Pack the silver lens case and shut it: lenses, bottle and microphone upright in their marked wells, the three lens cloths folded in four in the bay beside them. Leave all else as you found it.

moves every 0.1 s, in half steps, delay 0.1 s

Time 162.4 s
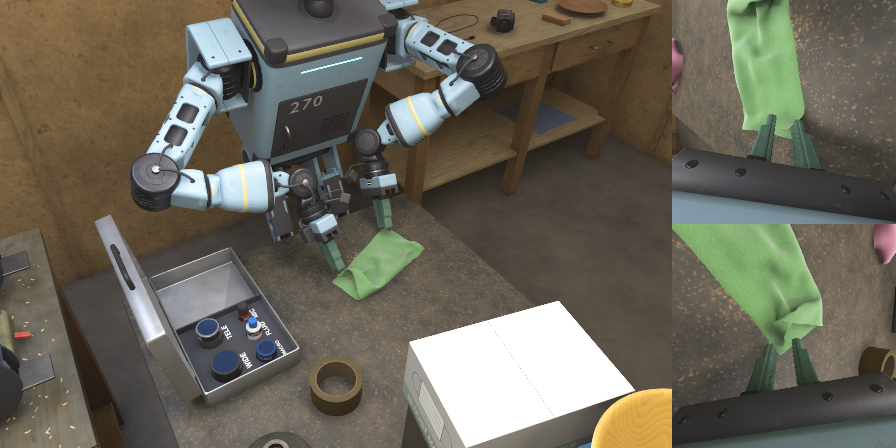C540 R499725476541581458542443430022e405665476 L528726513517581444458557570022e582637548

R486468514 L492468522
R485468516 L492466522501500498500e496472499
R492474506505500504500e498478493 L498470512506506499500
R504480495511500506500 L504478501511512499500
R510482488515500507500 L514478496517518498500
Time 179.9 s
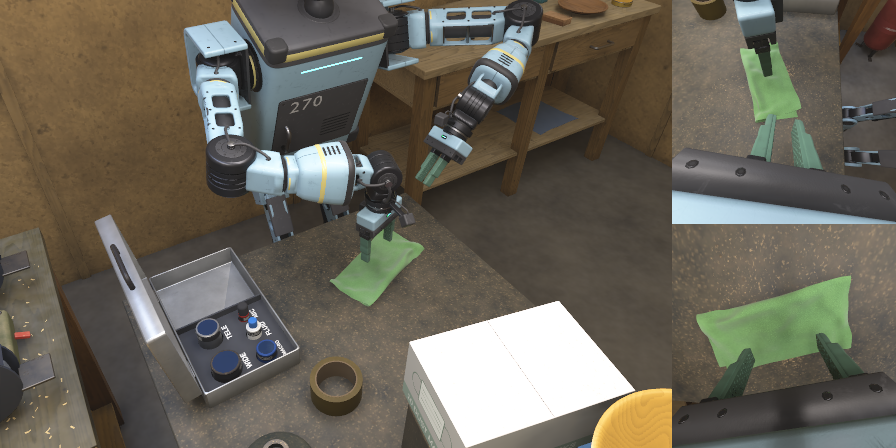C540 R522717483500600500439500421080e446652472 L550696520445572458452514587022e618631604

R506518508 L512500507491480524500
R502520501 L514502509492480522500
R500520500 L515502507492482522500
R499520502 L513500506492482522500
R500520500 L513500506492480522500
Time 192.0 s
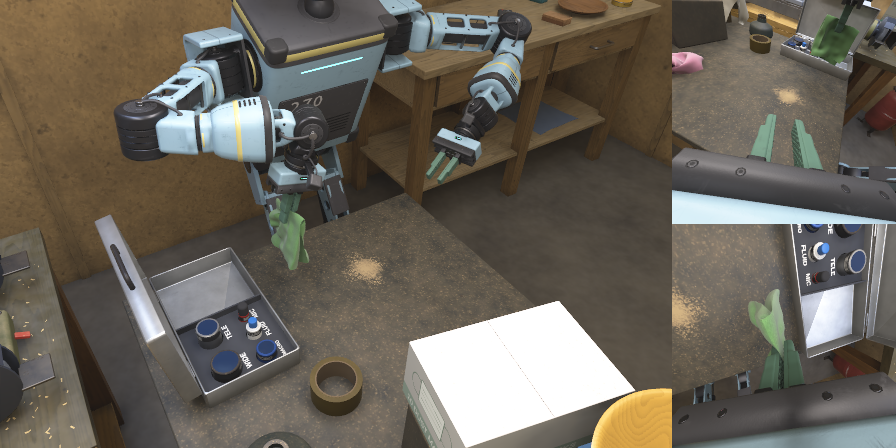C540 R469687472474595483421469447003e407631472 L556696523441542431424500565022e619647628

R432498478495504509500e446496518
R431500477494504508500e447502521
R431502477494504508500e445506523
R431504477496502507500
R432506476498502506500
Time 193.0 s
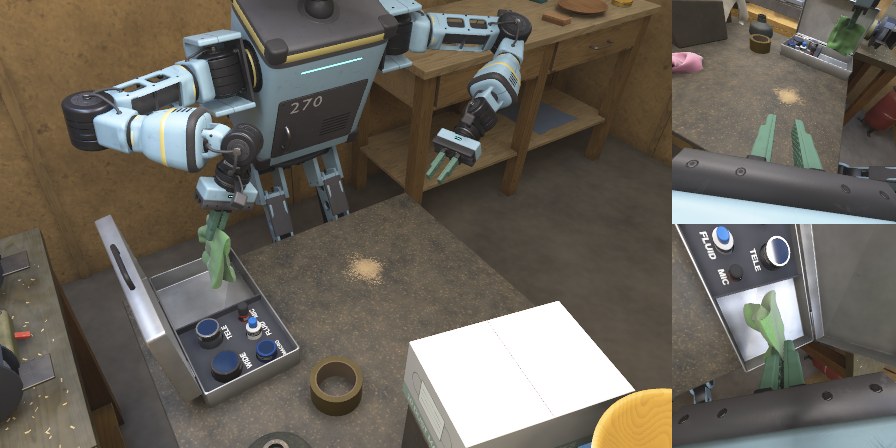C540 R431689459463591479422458453003e377635487 L556696523441542431424500565022e619647628

R443530469
R447536470
R459542477
R473542483
R483536489
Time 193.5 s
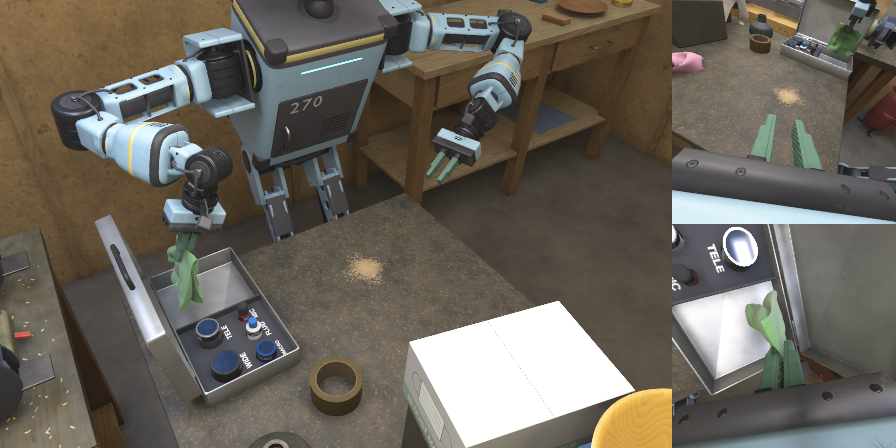C540 R417697451463591479422458453003e367639495 L556696523441542431424500565022e619647628

R491528492
R496518499
R500506500
hold
hold
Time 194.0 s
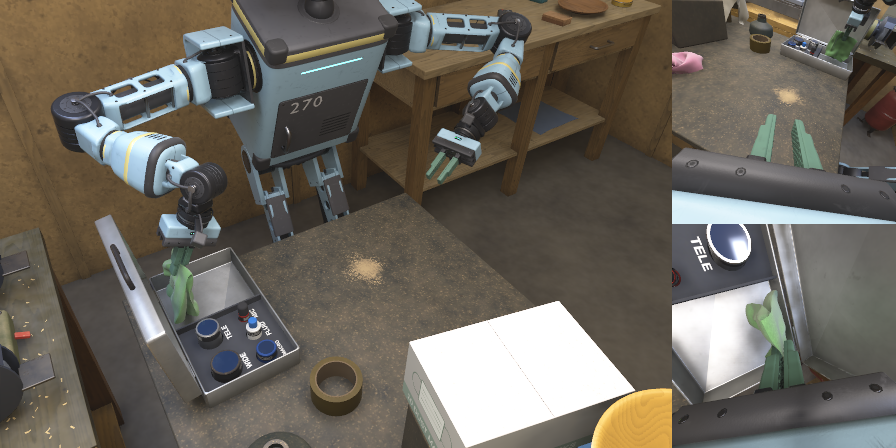C540 R414704450463590479422457453003e367641496 L556696523441542431424500565022e619647628

hold
hold
hold
hold
hold
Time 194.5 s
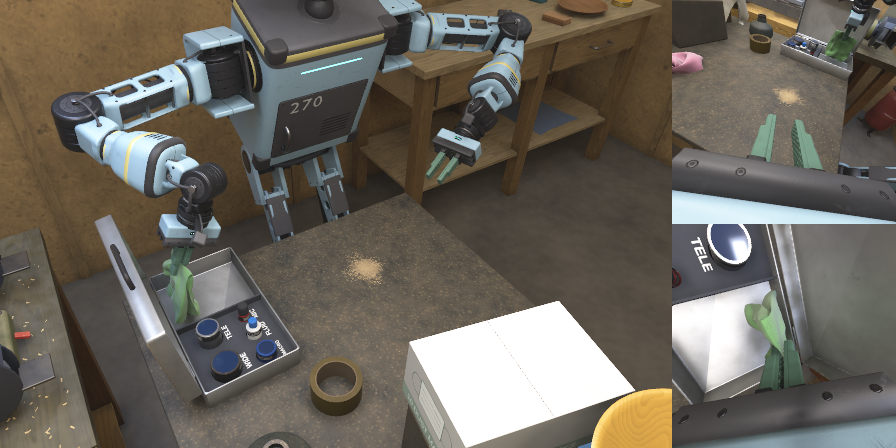C540 R414703450463591479422457453003e367641496 L556696523441542431424500565022e619647628

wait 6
R500504500497500500500
R500510500
R502516501499498502500
R503518503497498503500
R507516504497500503500
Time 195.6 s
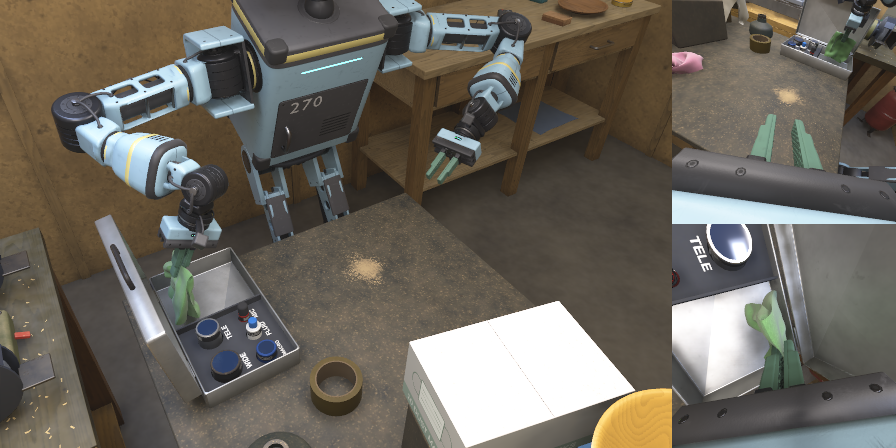C540 R414705450463590477423456454003e367641495 L556696523441542431424500565022e619647628

R512514507
R517512511499500502500
R521510512497500503500
R521512512497500503500
R518514512499500504500
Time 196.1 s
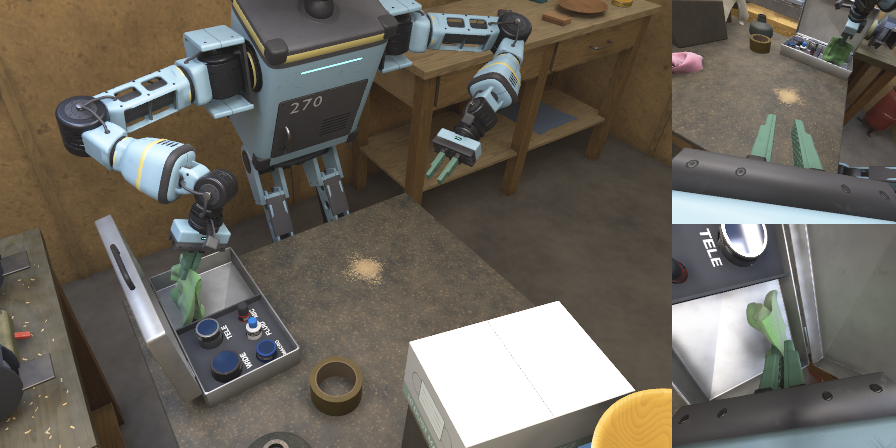C540 R418709452461589476424454454003e370642492 L556696523441542431424500565022e619647628

R517514511e518498484
R515514510499500502500e517494485
R516516508497500503500
R517518511
R515516510499500502500
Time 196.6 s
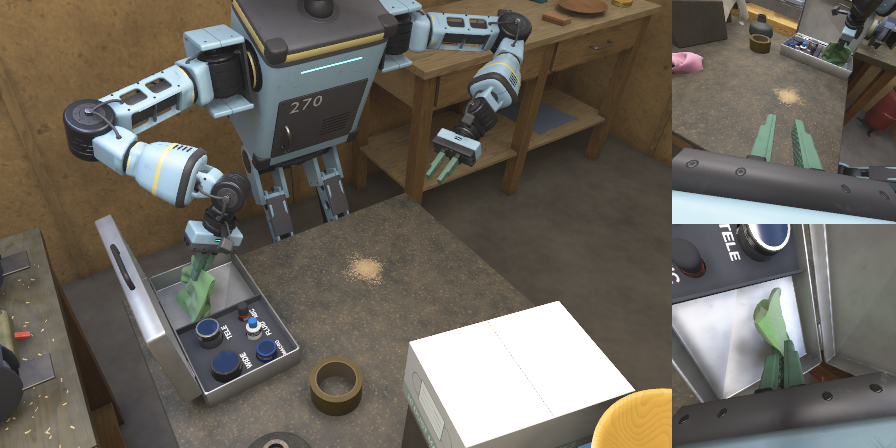C540 R423713455458587474425451455003e375641488 L556696523441542431424500565022e619647628

R515516510497500503500
R515518510
R514518509497500503500
R515518507
R514518509499500502500
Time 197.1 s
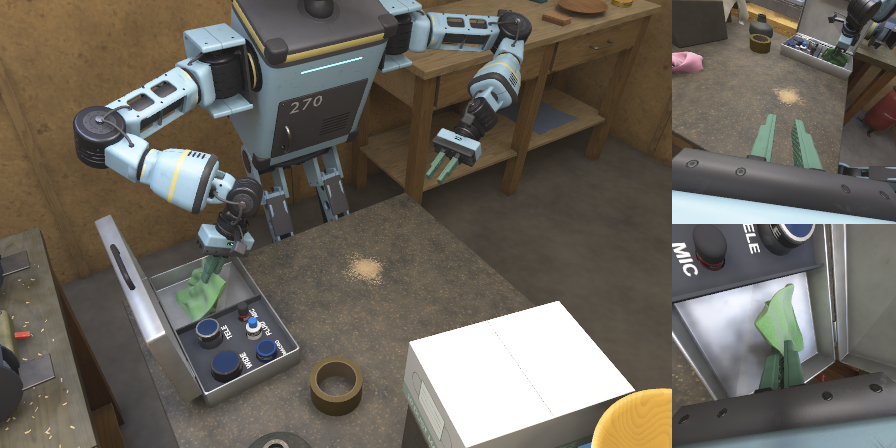C540 R427718457456585473427448456003e381643484 L556696523441542431424500565022e619647628

R514518509497500503500
R514518509
R515518510500500503500
R514518509499500504500
R512518507
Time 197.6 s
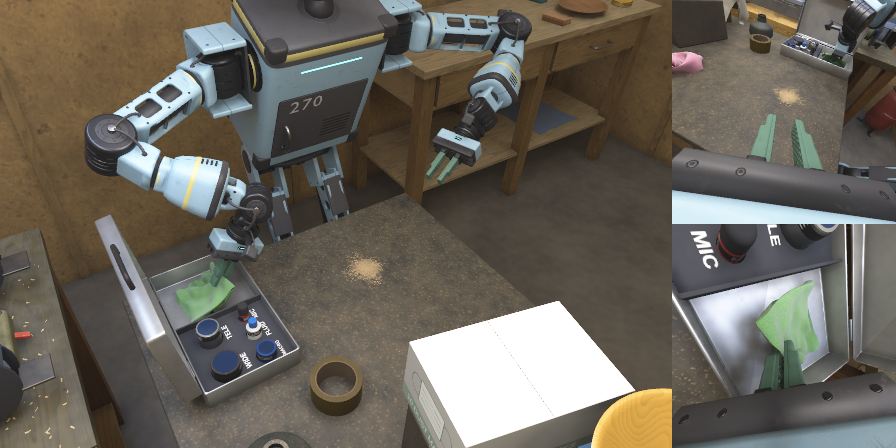C540 R431723460454584472428446457003e386646480 L556696523441542431424500565022e619647628

R512516507499500502500
R509510505497500503500
R506508502
R503504503
hold
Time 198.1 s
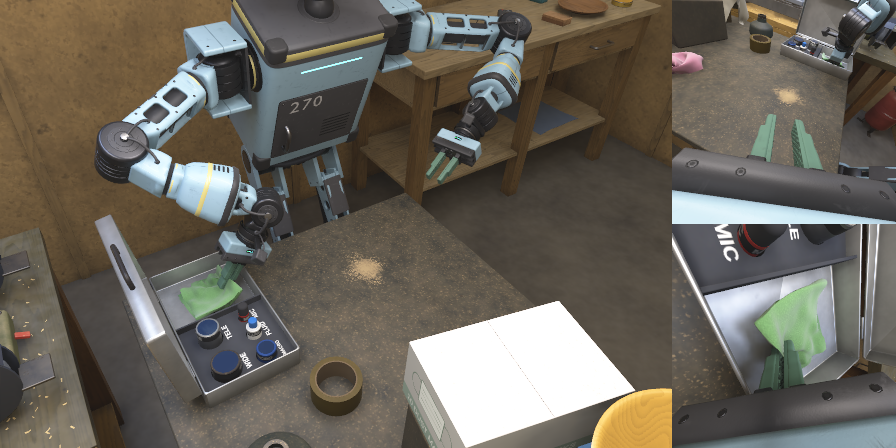C540 R434727461451582471430443458003e391648478 L556696523441542431424500565022e619647628

hold
hold
R501494498
R500488497
R497480497
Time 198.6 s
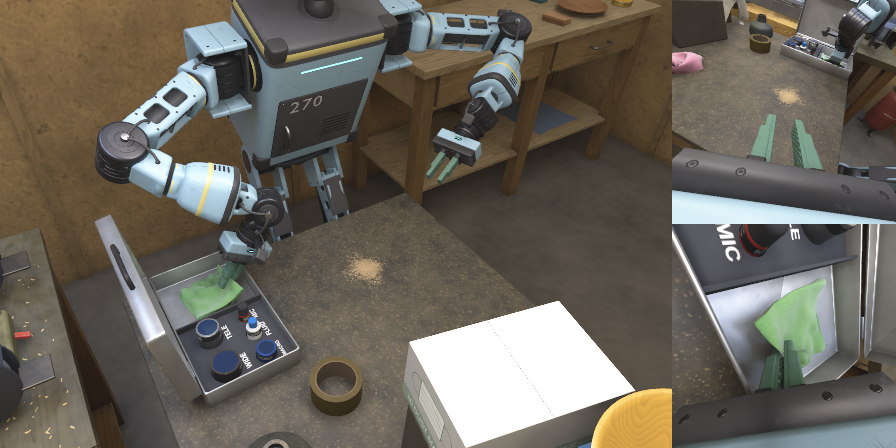C540 R434726461451582471430443458003e391648478 L556696523441542431424500565022e619647628

R497476497
R497472497498506499500
R498468499498512496500
R498466499498516493500e488482506
R496468499498518493500e488482506
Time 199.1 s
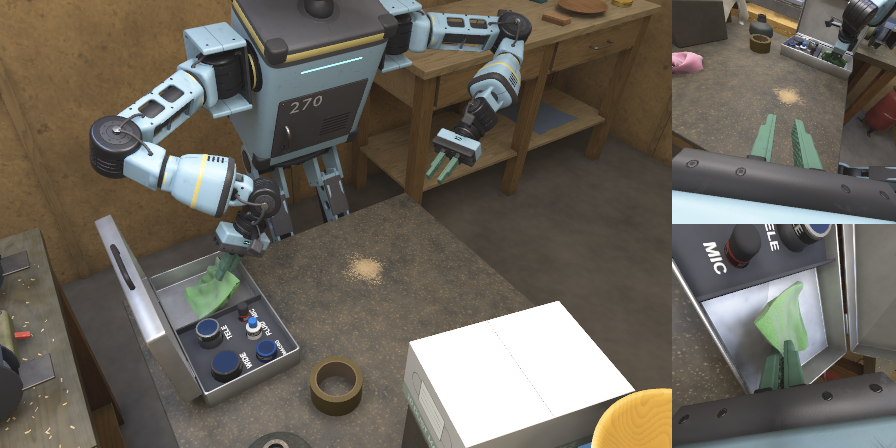C540 R433719461452583473426444462003e389645479 L556696523441542431424500565022e619647628

R496468499498518493500
R496466499498520493500
R496464499498522490500
R496466499498522490500
R494466501498524490500
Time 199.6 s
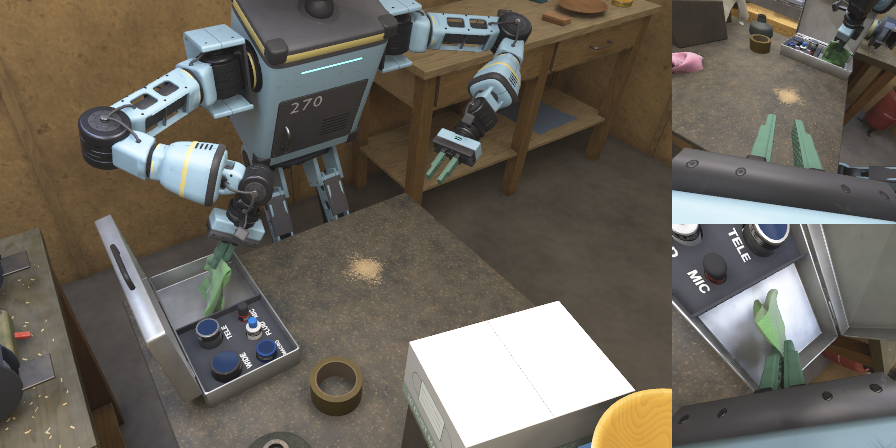C540 R432709461454587480416450479003e384642481 L556696523441542431424500565022e619647628

R494466501498526490500
R493466502498526490500
R492468504498526490500
R491470505497528487500
R491472505497528487500
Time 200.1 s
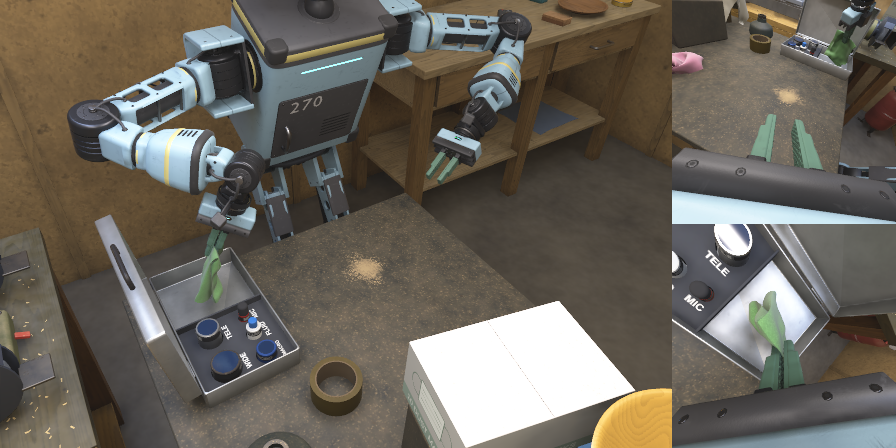C540 R430700461459591488409459501003e379639485 L556696523441542431424500565022e619647628

R488474508497528487500
R486476514496528489500
R482476519496528489500
R481478523497530487500
R481484523497530487500
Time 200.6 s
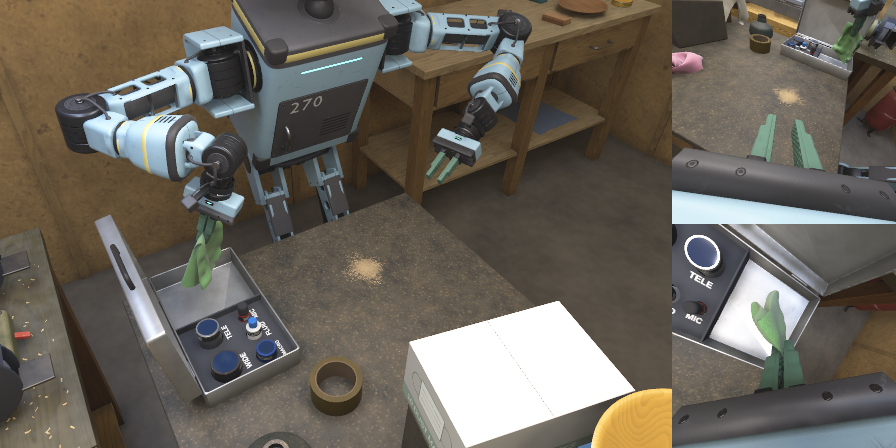C540 R426693465468595495409470527003e372639491 L556696523441542431424500565022e619647628

R480490525497528487500
R480496525497528487500
R481500526497528487500
R482502529497528487500
R480502530497528487500
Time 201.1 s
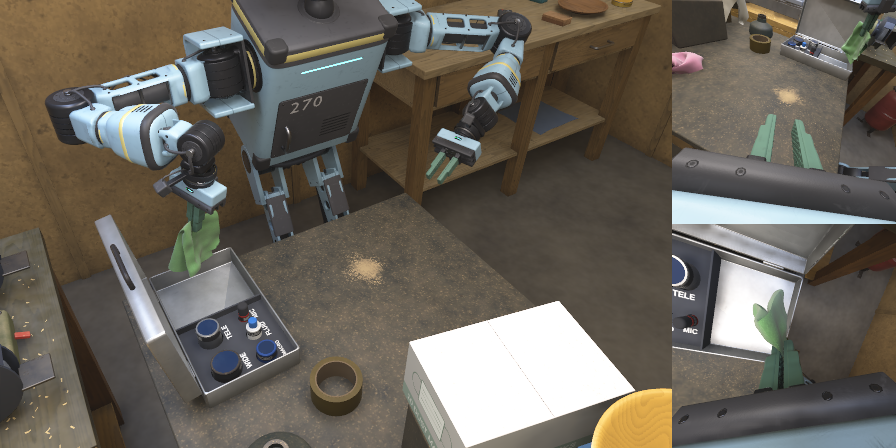C540 R421691472479598500417482552003e362640501 L556696523441542431424500565022e619647628

R480502528499526489500
R481504526498524490500
R484508526498524490500
R484510526498524490500e473514545
R485516524498522490500e476516545
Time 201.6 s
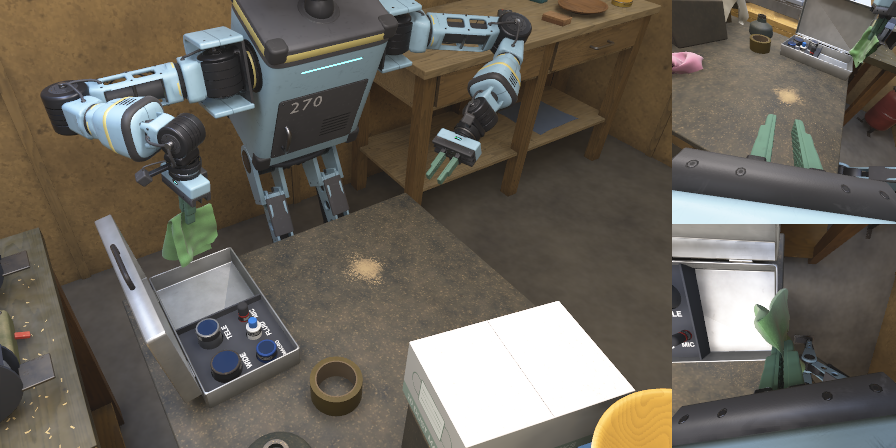C540 R416693480490600501432493573003e353643516 L556696523441542431424500565022e619647628

R487524523498520490500e479514545
R490528515499520492500e482508537
R494530508498518493500e487506528
R497528503498516493500e491506521
R499526502499512494500
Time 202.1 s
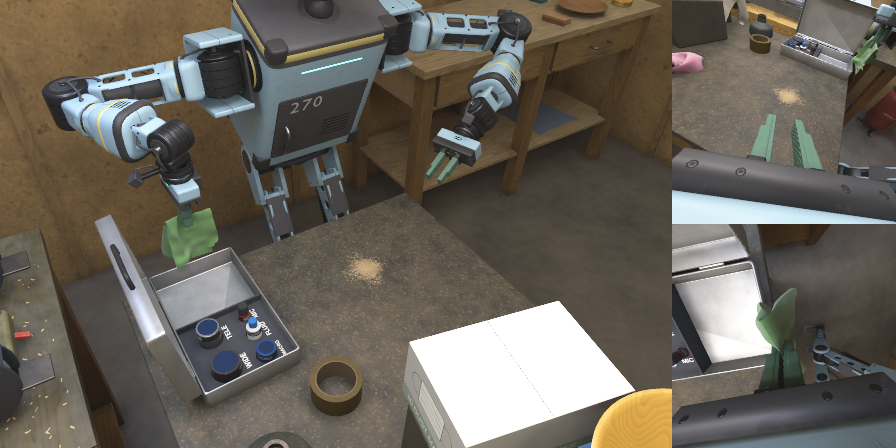C540 R413700484498600500444498583003e350645524 L556696523441542431424500565022e619647628

R500520500498508496500
R500516500
hold
R500502500
hold
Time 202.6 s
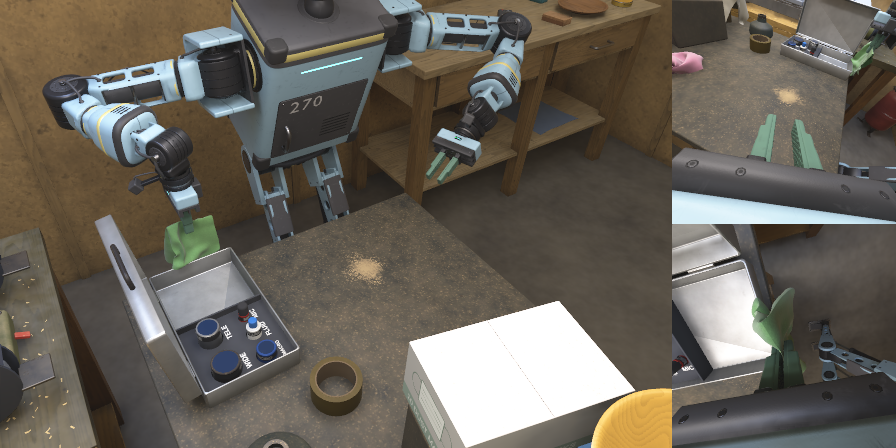C540 R413704484500600500449500586003e349645526 L556696523441542431424500565022e619647628

R500500500
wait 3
R497498503505500504500
R496494507508500506500
R493492512511500506500
R490492515511500506500
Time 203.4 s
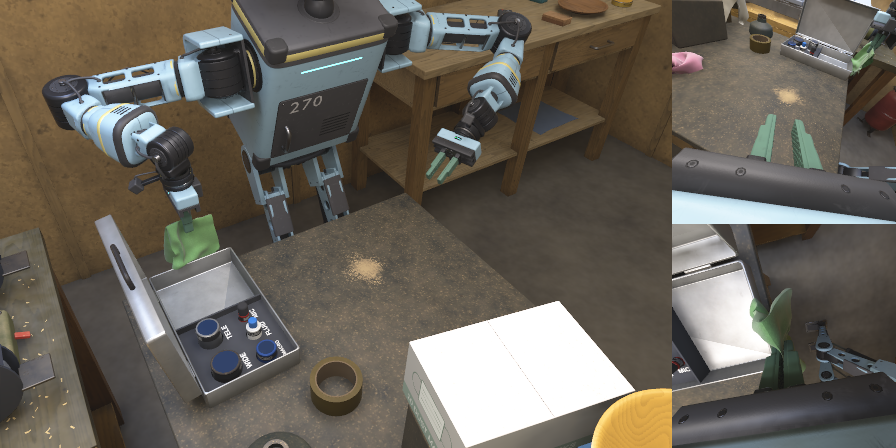C540 R413703485498600502448497586003e349645525 L556696523441542431424500565022e619647628

R488494518509500505500
R488498521509500505500
R488502521509500508500
R490504518509500508500
R491504514511500506500
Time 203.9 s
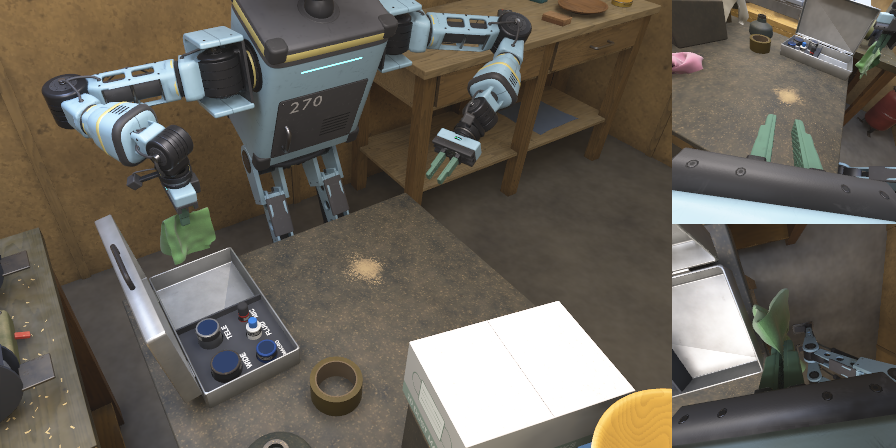C540 R410702490492599511449486585003e349644525 L556696523441542431424500565022e619647628

R492504509509500505500
R496502505505500504500
hold
hold
hold
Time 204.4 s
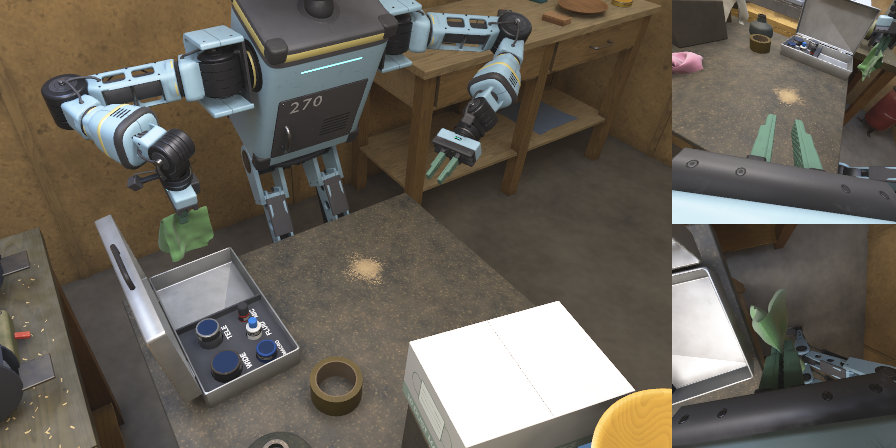C540 R408703492489598517449479584003e350644523 L556696523441542431424500565022e619647628

hold
hold
hold
hold
hold
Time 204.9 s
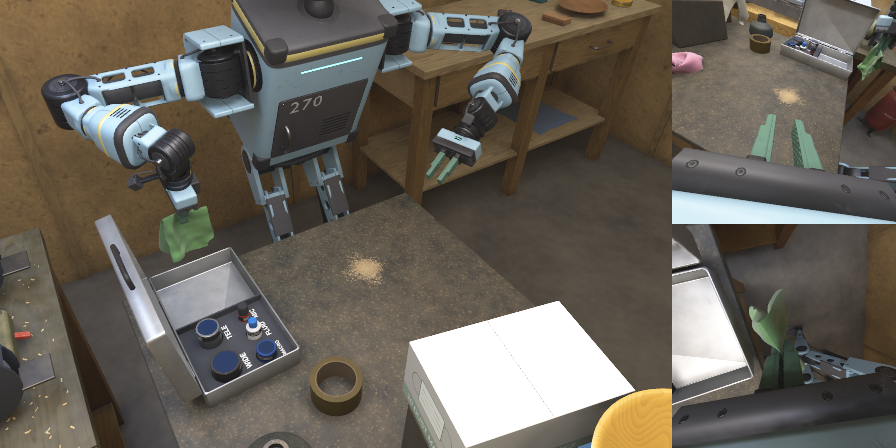C540 R408703492489598517449479584003e350644523 L556696523441542431424500565022e619647628

hold
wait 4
R503500497503502500500
R505502491
R508502484
R511502480
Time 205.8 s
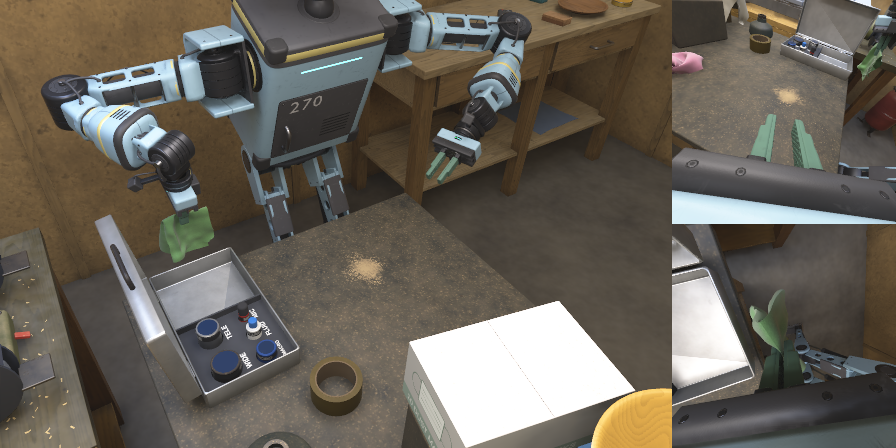C540 R409703491489598519450478584003e350644522 L556696523441542431424500565022e619647628

R513504477
R515506476
R513506475
R513506475
R515508476
